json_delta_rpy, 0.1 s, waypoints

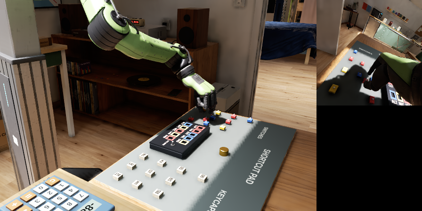R 319 -535 53, 13 -7 -99, 6 -100 8, 12, tips 15 28 125, 15 66 125, 7 44 75, -10 40 66. Base. Camera -452 -1083 445, 65 66 -37, 72 -70 0

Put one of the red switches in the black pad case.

{"arm": {"position": {"x": -1.4, "y": -4.3, "z": -10.0}, "rotation": {"roll": 0.4, "pitch": 0.4, "yaw": -1.5}, "thumb": {"thumb_x": 0.0, "thumb_y": 0.1, "thumb_z": 0.0}, "index": {"index_x": -0.3, "index_y": 0.5, "index_z": 0.0}, "middle": {"middle_x": -0.1, "middle_y": -0.1, "middle_z": 0.0}, "ring": {"ring_x": 0.0, "ring_y": 0.4, "ring_z": 0.2}}, "base": {"forward": -0.7, "left": 0.0, "turn_left": 0.0}}
